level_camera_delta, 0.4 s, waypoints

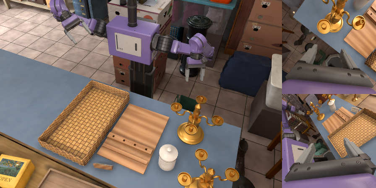R -334 667 1101, 61 66 -45, -73 24 -64, 94. L 311 832 932, 2 94 -34, -100 0 -7, 75. Base. Camera 1101, 0 72 70, 100 -1 0

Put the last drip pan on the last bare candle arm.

R500500500 L499500501500500500500 B500500501
